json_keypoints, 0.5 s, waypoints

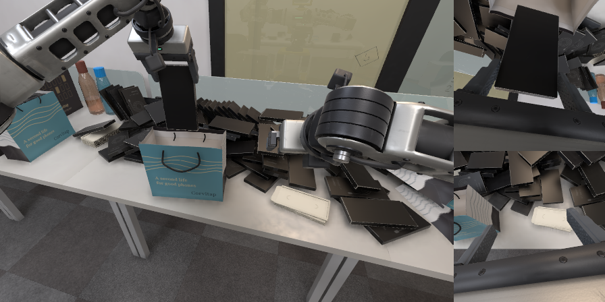R 510 -24 280, 74 12 -66, 16 -99 0, 110. L 600 280 371, 55 9 -83, -16 99 0, 86. Camera 125 23 525, 79 22 -58, 26 -96 0
{"right": {"points": [421.5, -38.7, 359.8, 499.7, 40.0, 280.4, 520.8, -87.9, 280.3]}, "left": {"points": [534.2, 269.6, 470.4, 592.1, 332.6, 370.9, 608.8, 227.8, 370.9]}}

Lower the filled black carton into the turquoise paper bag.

{"right": {"points": [419.0, -46.9, 359.3, 496.3, 32.1, 279.3, 518.6, -95.9, 279.9]}, "left": {"points": [533.9, 270.5, 470.8, 592.4, 330.9, 371.3, 608.2, 230.6, 371.5]}}
